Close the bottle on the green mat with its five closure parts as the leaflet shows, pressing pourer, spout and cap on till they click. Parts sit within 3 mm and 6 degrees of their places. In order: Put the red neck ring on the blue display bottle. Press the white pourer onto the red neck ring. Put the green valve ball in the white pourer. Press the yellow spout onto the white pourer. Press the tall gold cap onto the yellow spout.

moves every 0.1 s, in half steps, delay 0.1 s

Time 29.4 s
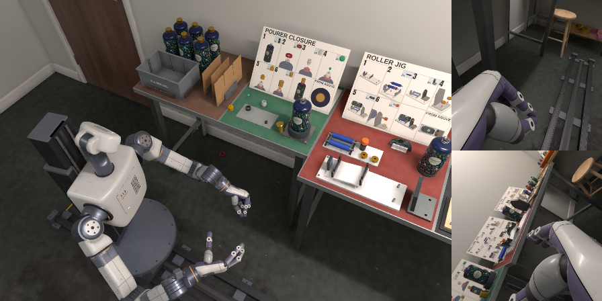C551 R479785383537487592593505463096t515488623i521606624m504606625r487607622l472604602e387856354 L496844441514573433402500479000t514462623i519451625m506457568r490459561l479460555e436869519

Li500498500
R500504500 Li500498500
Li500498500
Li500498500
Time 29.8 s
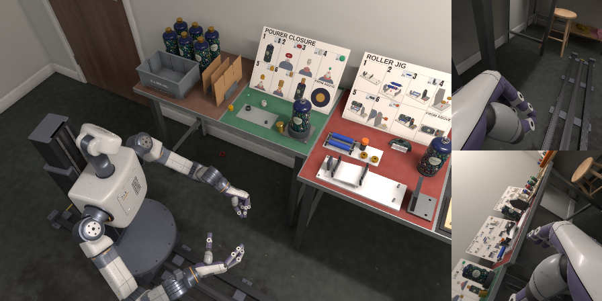C551 R479787383537487592593505463096t515488623i521606624m504606625r487607622l472604602e387858354 L496845441515573433402500479000t514462623i519451625m506457568r490459561l479460555e436871519

Li500498500
Li500498500
R500502500 L500504500i500498500
R500510500e499510498 L500510500i500498500e500510500
R500520500e499520498 L500520500i500498500e500520500
R500530500e500530500 L500530500i500498500e502530499
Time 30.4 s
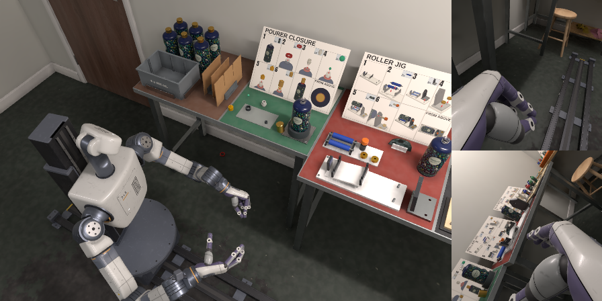C551 R479787383537487592593505463096t515488623i521606624m504606625r487607622l472604602e387858354 L496846441515573433402500479000t514462623i519451625m506457568r490459561l479460555e435871519

R500538500e500538500 L500538500i500498500e500538500
R500546500e498546501 L500546500i500498500e498546501
R500556500e497552502 L500554500i500498500e495550503
R500556500e495552503 L500556500i500498500e495550503
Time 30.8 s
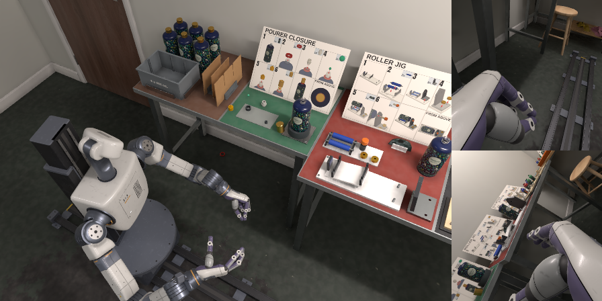C551 R479795383537487592593505463096t515488623i521606624m504606625r487607622l472604602e387865354 L496853441515573433402500479000t514462623i519451625m506457568r490459561l479460555e435878519

R500550500e497548502 L500552500i500498500e497548502
R500546500e500546500 L500548500i500498500e498546501
R500546500e500546500 L500546500i500498500e500546500
R500544500e502544499 L500544500i500498500e502546499
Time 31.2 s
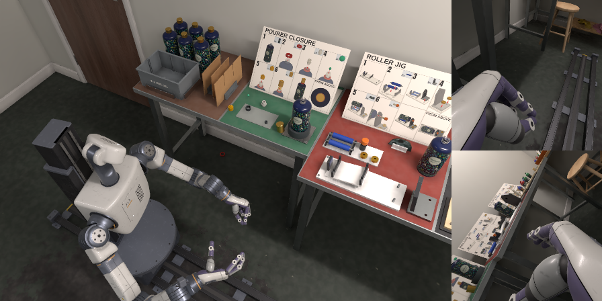C551 R479805383537487592593505463096t515488623i521606624m504606625r487607622l472604602e386875354 L496864441515573433402500479000t514462623i519451625m506457568r490459561l479460555e435888519

R500544500e502546499 L500544500i500498500e502546499
R500548500e500548500 L500546500i500498500e500548500
R500546500e500546500 L500546500i500498500e500546500
R500546500e500546500 L500548500i500498500e498546501
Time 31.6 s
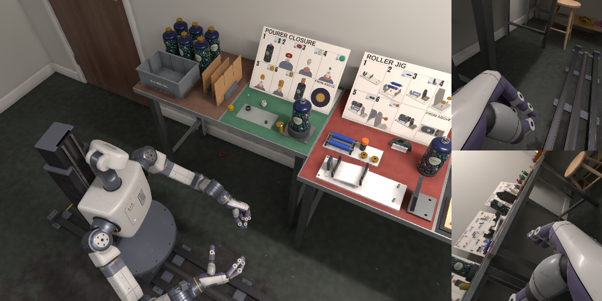C551 R479814383537487592593505463096t515488623i521606624m504606625r487607622l472604602e386884354 L496873441515573433402500479000t514462623i519451625m506457568r490459561l479460555e435897519

R500544500e500544500 L500546500i500498500e500546500
R500546500e500544500 L500544500i500498500e500546500
R500546500e500546500 L500544500i500498500e500544500
R500546500e500544500 L500544500i500498500e500546500
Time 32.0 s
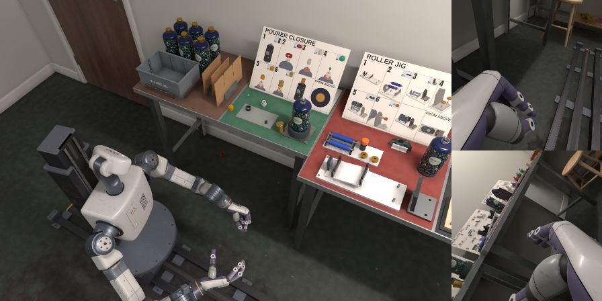C551 R479823383537487592593505463096t515488623i521606624m504606625r487607622l472604602e386893354 L496882441515573433402500479000t514462623i519451625m506457568r490459561l479460555e435906519

R500546500e500546500 L500548500i500498500e500546500
R500546500e500546500 L500548500i500498500e500548500
R500548500e500548500 L500548500i500498500e500548500
R500546500e500546500 L500546500i500498500e500546500
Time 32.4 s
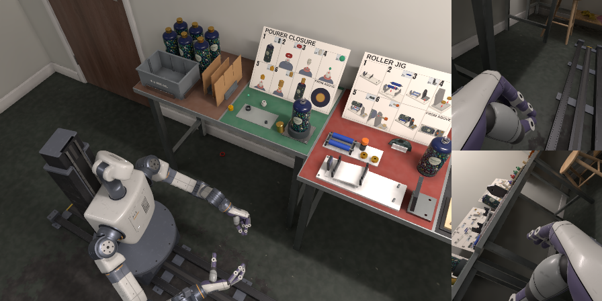C551 R479832383537487592593505463096t515488623i521606624m504606625r487607622l472604602e386902354 L496891441515573433402500479000t514462623i519451625m506457568r490459561l479460555e435915519

R500544500e500544500 L500544500i500498500e502544499
R500544500e500544500 L500544500i500498500e500544500
R500546500e500544500 L500544500i500498500e500544500
R500544500e500544500 L500544500i500498500e500544500
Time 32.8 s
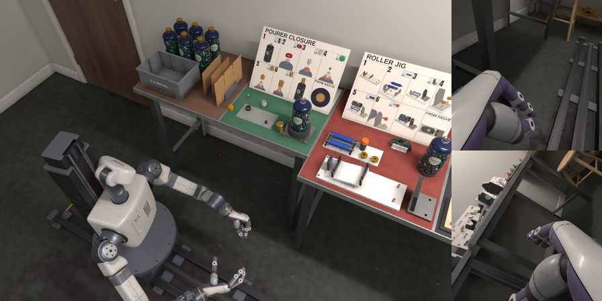C551 R479841383537487592593505463096t515488623i521606624m504606625r487607622l472604602e386911354 L496899441515573433402500479000t514462623i519451625m506457568r490459561l479460555e435924519

R500544500e500544500 L500544500i500498500e500544500
R500542500e502544499 L500544500i500498500e500544500
R500540500e502542499 L500540500i500498500e503542498
R500532500e508538497 L500532500i500498500e507538496
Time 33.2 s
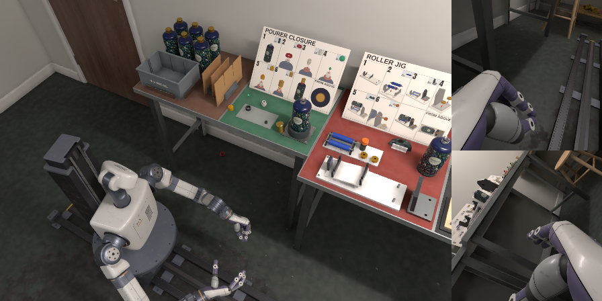C551 R479849383537487592593505463096t515488623i521606624m504606625r487607622l472604602e386920354 L496908441515573433402500479000t514462623i519451625m506457568r490459561l479460555e435932519

R500522500e505526497 L500520500i500498500e507528496
R500510500 L500510500i500498500
Li500498500
Li500498500
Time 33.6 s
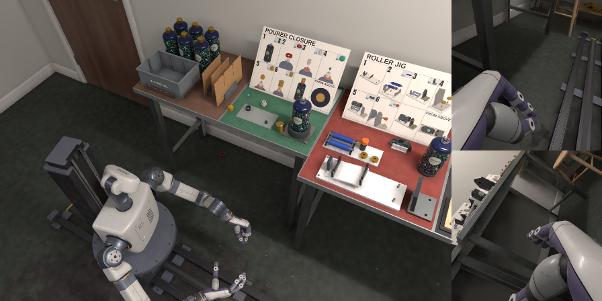C551 R479854383537487592593505463096t515488623i521606624m504606625r487607622l472604602e387925354 L496913441514573433402500479000t514462623i519451625m506457568r490459561l479460555e436938519

Li500498500
Li500498500
Li500498500
Lt500499500
Lt500503501i498487503
Lt500519503i498467504m500500502r500500501
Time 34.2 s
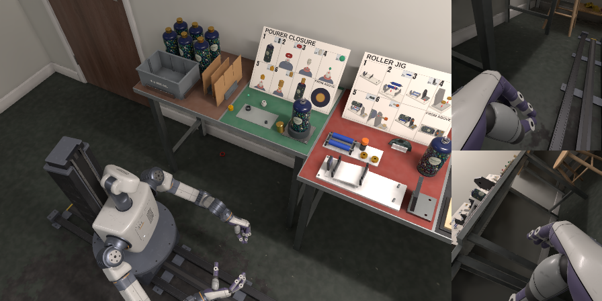C551 R479854383537487592593505463096t515488623i521606624m504606625r487607622l472604602e387925354 L496913441515573433402500479000t514463623i519451625m506457568r490459561l479460555e436938519

Lt500540502i498451500m500500504r500500502l500500502
Lt501546498i499456496m500500505r500501503
Lt501533496i499474495m500500504r500501503
Lt501517496i499484496r500500502l500500502
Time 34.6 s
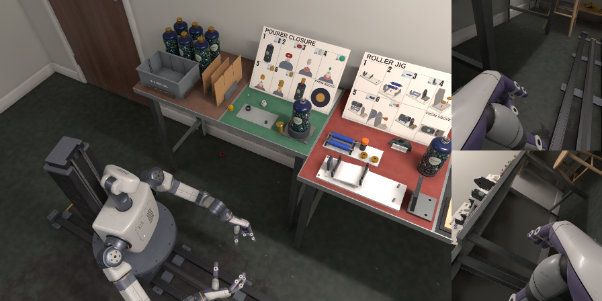C551 R479854383537487592593505463096t515488623i521606624m504606625r487607622l472604602e387925354 L496913441515573433402500479058t514504625i517405627m506457573r490460563l479460557e436938519

Lt500506498r500500502
Ll500500502
L499504513501498502500t500492502i499508501
L496510547505494504500t500484501i499511501
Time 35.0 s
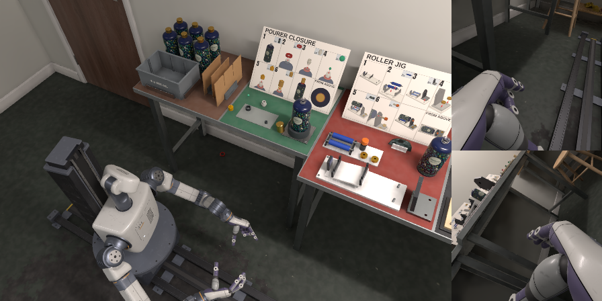C551 R479854383537487592593505463096t515488623i521606624m504606625r487607622l472604602e387925354 L496913441515573433402500479072t515513622i516395624m506457574r490460566l479460559e436938519

L493516582509488506500t500483499i499511501
L489522606510484508500t500487495i500506499l500501500
L487524612510484508500t500489489i500508491
L488526616511484510500t501489485i500509487
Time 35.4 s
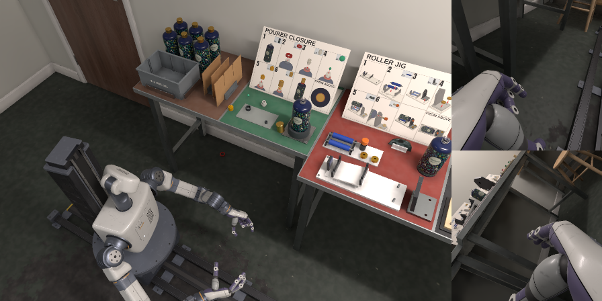C551 R479854383537487592593505463096t515488623i521606624m504606625r487607622l472604602e387925354 L494916457517577438404497471046t515494621i515410626m506457574r490460566l478461559e433939527

L488524616511484510500t500495491i501510483e470500580
L487526614511482510500t500496493i500503492
L487526614511482510500t500499498i501502496
L486528613511484510500t500497498i500501501m500500499
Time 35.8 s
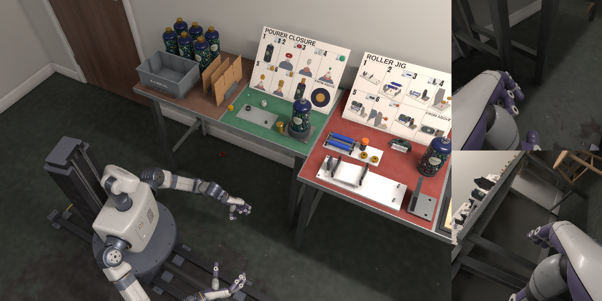C551 R479854383537487592593505463096t515488623i521606624m504606625r487607622l472604602e387925354 L492921480519582446409494459031t515485608i515421610m506457574r490460566l478461559e426940542

L484528614511484510500t500501500i500500499m500499500
L485530616513484509500t500498500i500502499m500500499
L486528613513482509500t501495499i501505498m500500497r500500497l501499498
L486530613511482510500t500500499i500500498m500501500r500500499l501500499
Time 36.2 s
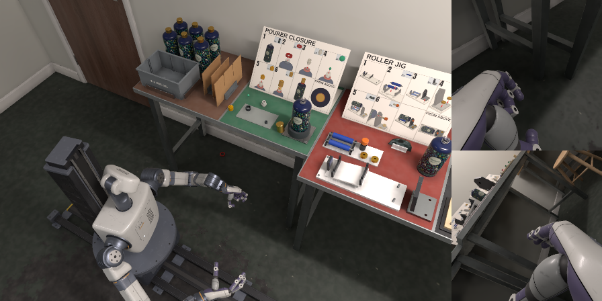C551 R479854383537487592593505463096t515488623i521606624m504606625r487607622l472604602e387925354 L489927503519587454414492449030t516484608i516422609m506456574r490460566l478461559e416940555

L484530614511482510500t500501500i500499500m500500501r500500501l500500501
L484532614511484510500t500503500i500497500m500500502
L484532614514484510500i500499500l500500501
L483534612513484509500e441486542
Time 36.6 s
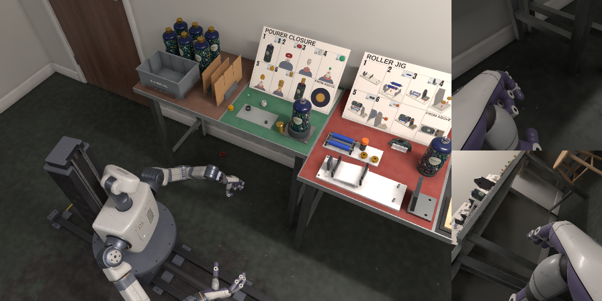C551 R479854383537487592593505463096t515488623i521606624m504606625r487607622l472604602e387925354 L485933525518591462421490439029t516484607i516422608m506457574r490460566l478461560e404938566

L483534612513482509500e441488537
L481534613511482510500e443490529
L483534612511482510500e447492521
L480536612511482510500
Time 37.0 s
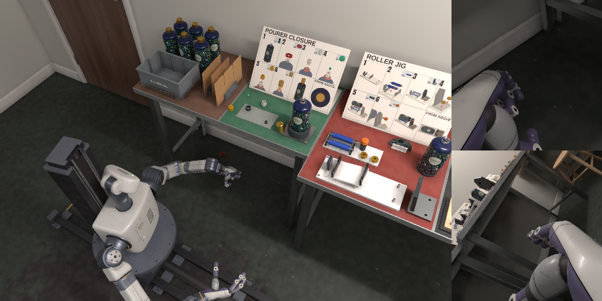C551 R479854383537487592593505463096t515488623i521606624m504606625r487607622l472604602e387925354 L482940548516594471429490430030t516484607i516422608m506457574r490460566l479461560e393936573

L481536609513482509500
L482538610513482509500
L482538610513484509500
L480540612511484510500
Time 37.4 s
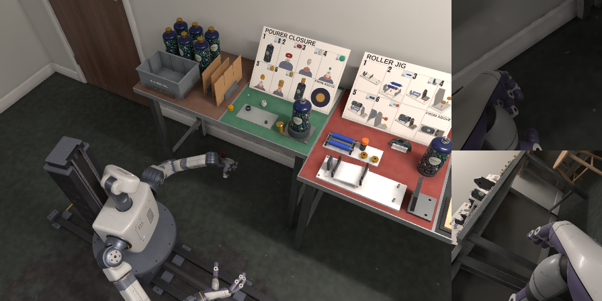C551 R479854383537487592593505463096t515488623i521606624m504606625r487607622l472604602e387925354 L478947570513597480439492421030t516484607i516422608m506457574r490460566l479461560e384935575

L480540612511482510500e472486513
L481540609511482510500
L482540608513482509500
L481542609513482509500
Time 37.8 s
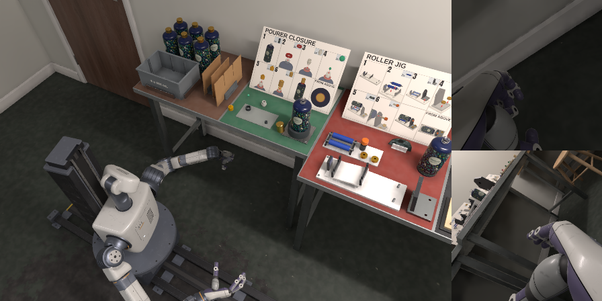C551 R479854383537487592593505463096t515488623i521606624m504606625r487607622l472604602e387925354 L474955592508599487448493415030t516484607i516422608m506457574r490460566l479461560e378933577

L479544610513482509500
L480544607513484509500e496488512
L480544607513484509500e501486513
L481544602510486508500e505486511
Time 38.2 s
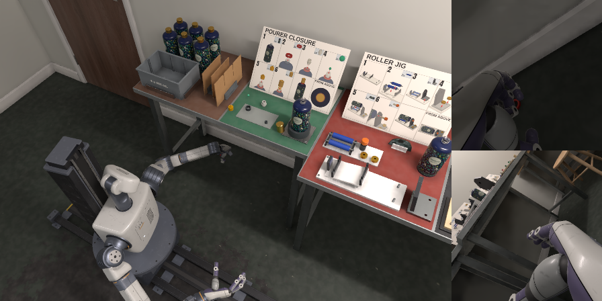C551 R479854383537487592593505463096t515488623i521606624m504606625r487607622l472604602e387925354 L469964613503600496459497409030t516484607i516422608m506457574r490460566l479461560e377931579

L482542592508488505500e507490507
L485538578
L489528561
L493516535
